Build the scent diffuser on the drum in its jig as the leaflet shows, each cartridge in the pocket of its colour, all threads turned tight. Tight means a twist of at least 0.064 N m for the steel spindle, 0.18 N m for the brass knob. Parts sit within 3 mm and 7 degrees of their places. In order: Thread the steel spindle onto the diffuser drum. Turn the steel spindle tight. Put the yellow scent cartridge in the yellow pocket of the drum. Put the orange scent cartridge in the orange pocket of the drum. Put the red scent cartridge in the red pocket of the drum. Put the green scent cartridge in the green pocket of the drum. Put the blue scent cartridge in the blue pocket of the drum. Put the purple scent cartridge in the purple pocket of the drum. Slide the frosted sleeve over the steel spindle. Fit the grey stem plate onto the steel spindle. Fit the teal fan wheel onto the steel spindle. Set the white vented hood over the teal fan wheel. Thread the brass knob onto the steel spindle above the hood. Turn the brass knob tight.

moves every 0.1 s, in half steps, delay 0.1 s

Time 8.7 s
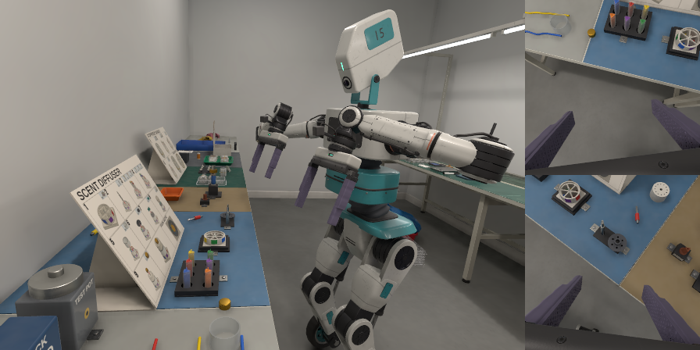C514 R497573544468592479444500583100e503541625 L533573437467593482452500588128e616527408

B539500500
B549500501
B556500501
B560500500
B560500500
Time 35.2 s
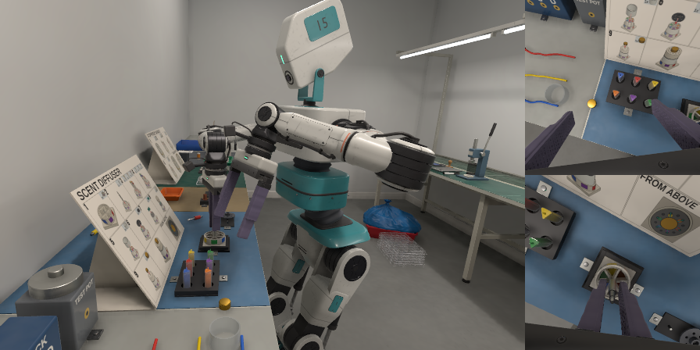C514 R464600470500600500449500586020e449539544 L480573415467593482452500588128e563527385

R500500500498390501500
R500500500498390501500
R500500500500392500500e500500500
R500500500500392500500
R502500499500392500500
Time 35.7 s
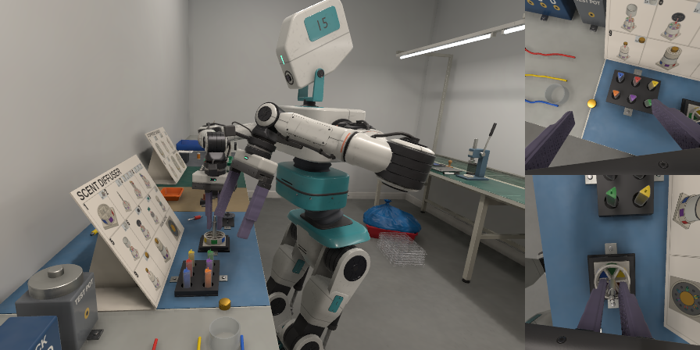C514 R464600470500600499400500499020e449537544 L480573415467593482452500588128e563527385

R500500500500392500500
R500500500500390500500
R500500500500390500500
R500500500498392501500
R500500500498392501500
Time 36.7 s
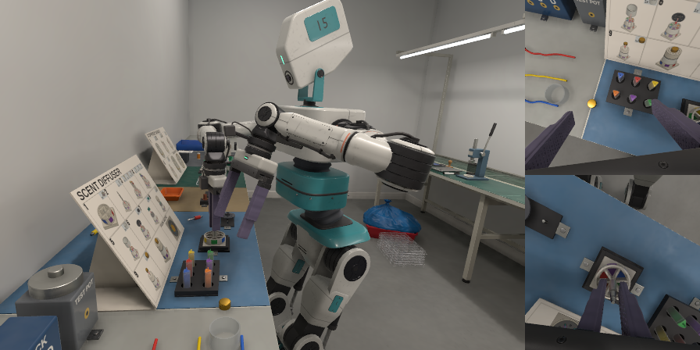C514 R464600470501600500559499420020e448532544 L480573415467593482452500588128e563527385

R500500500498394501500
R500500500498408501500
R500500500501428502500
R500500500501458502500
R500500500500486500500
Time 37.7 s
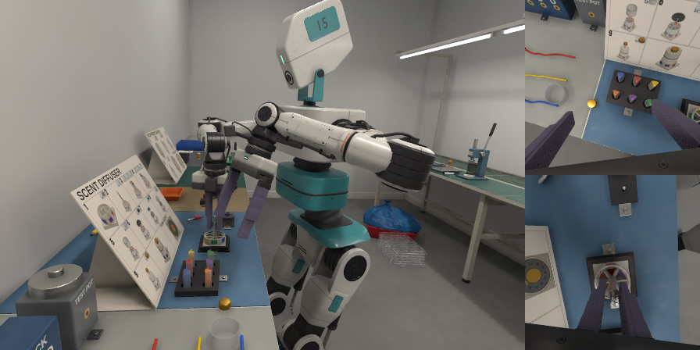C514 R464600470501600500598499483011e448531544 L480573415467593482452500588128e563527385

hold
hold
R500500500500504500500
R500500500500530500500
R500500500500560500500
R500500500500586500500
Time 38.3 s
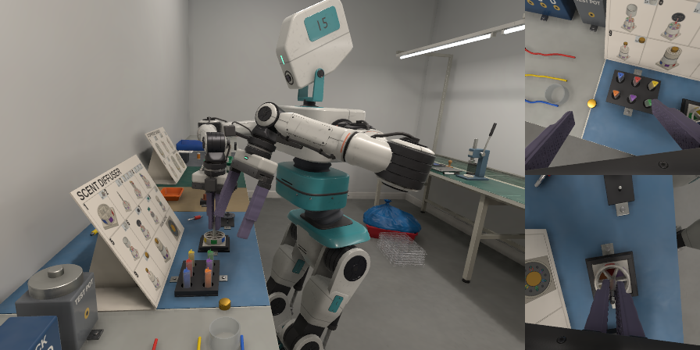C514 R464600470501600500596500473010e448531544 L480573415467593482452500588128e563527385

R500500500500602500500
R500500500499606498500
R500500500499608498500
R500500500502608499500e502512499
R500500500502608499500
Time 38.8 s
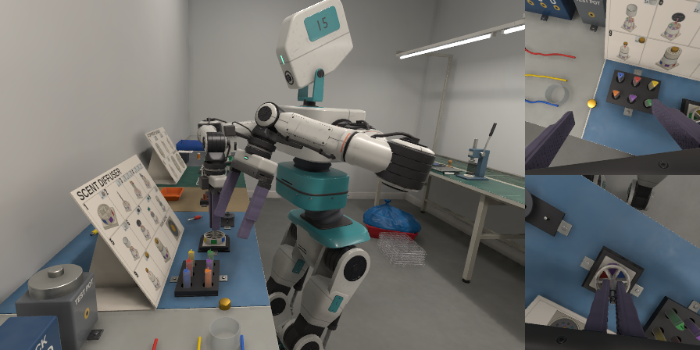C514 R464600470501600500525500403010e448533544 L480573415467593482452500588128e563527385

R500500500500610500500
R500500500500610500500
R500500500499608498500
R500500500500608500500
R500500500500608500500
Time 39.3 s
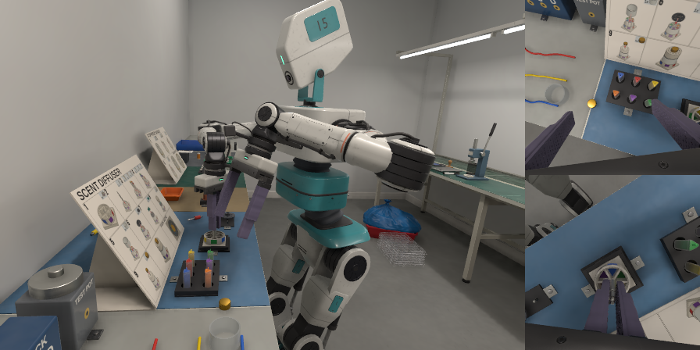C514 R464600470501600500436500423010e448535544 L480573415467593482452500588128e563527385

R500500500500608500500
R500500500500610500500
R500500500500610500500
R500500500500608500500
R500500500499608498500
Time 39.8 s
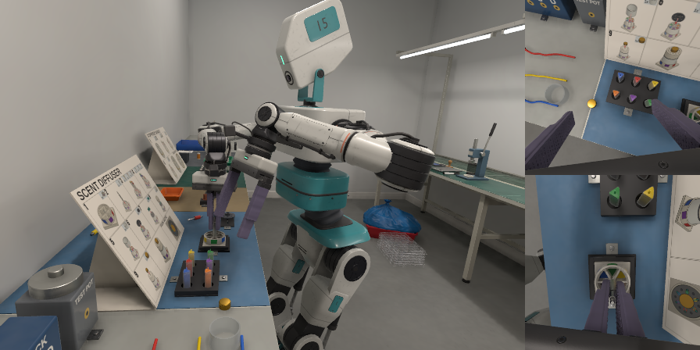C514 R464600470500600500401500517010e449536544 L480573415467593482452500588128e563527385

R500500500499608498500e503518500
R500500500500608500500
R500500500502610499500
R500500500502610499500
R500500500500608500500
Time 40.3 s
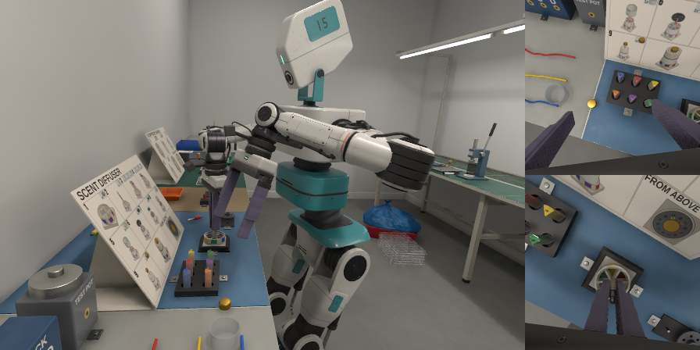C514 R464600470500600500465500594010e449540544 L480573415467593482452500588128e563527385

R500500500500608500500
R500500500500608500500
R500500500500606500500
R500500500500594500500
R500500500502574499500
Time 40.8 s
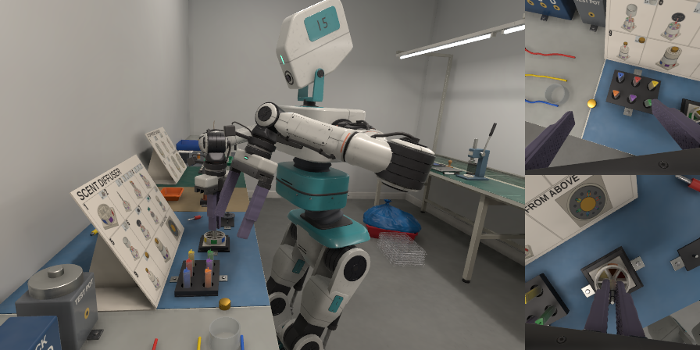C514 R464600470500600500569500572010e450544543 L480573415467593482452500588128e563527385

R500500500500542500500
hold
hold
hold
R500498500500500500510
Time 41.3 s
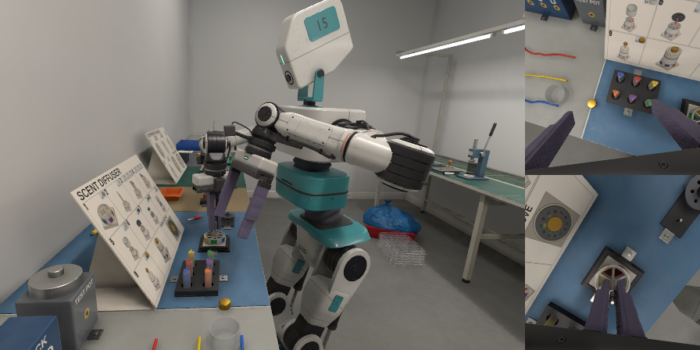C514 R464600470500600500586500551010e451545543 L480573415467593482452500588128e563527385

hold
hold
R500500500
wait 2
R500500500500484500500
R500500500500454500500
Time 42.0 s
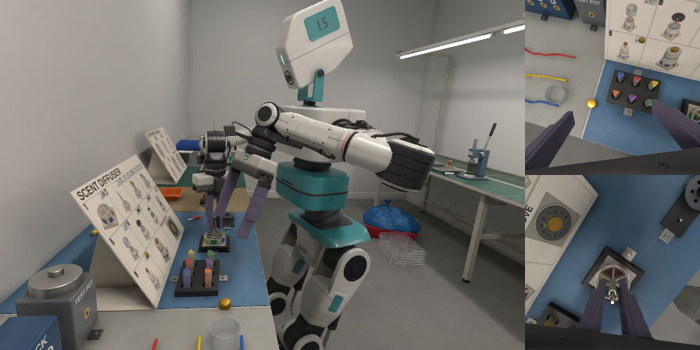C514 R464600470500600500585500553020e451544543 L480573415467593482452500588128e563527385

R500500500500426500500
R500500500500406500500
R500500500500396500500
R500500500500392500500
R500500500500390500500
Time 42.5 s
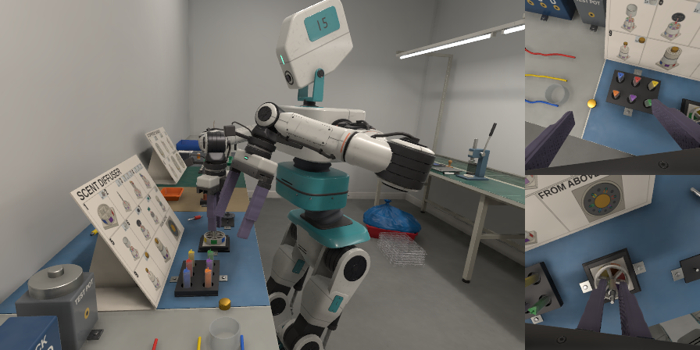C514 R464600470500600500530500595020e450541543 L480573415467593482452500588128e563527385

R498500501500390500500
R500500500500392500500
R500500500500392500500
R500500500500392500500
R500500500500392500500
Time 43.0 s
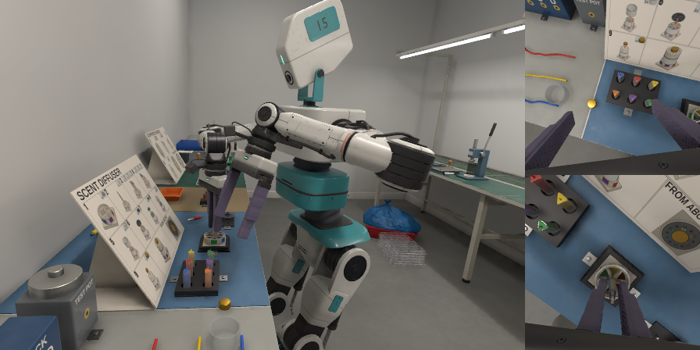C514 R464600470500600501432500574020e449538543 L480573415467593482452500588128e563527385

R500500500500390500500
R500500500500390500500e498496504
R500500500500392500500
R500500500500392500500
R500498500500392500500
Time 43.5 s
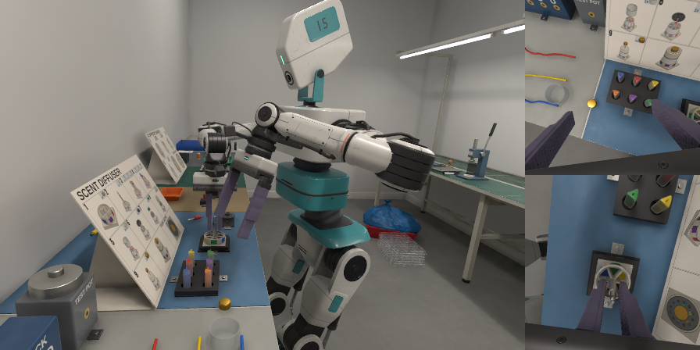C514 R464600470499600500405500468020e449535544 L480573415467593482452500588128e563527385

R500500500500392500500
R500500500500392500500
R500500500500390500500
R500500500500390500500
R500500500500392500500
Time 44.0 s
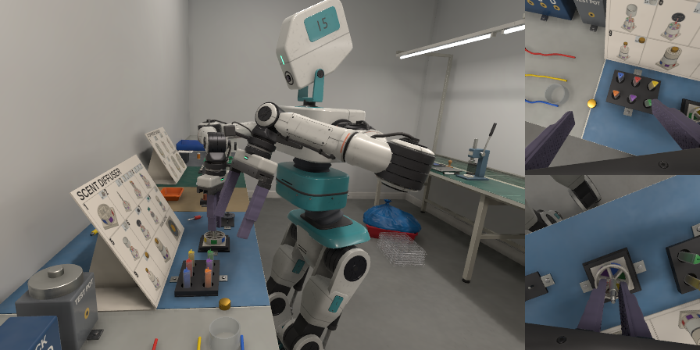C514 R464600470500600500480500402020e448533544 L480573415467593482452500588128e563527385

R500500500500392500500
R500500500500392500500
R500500500500392500500
R500500500500392500500
R500500500501400502500
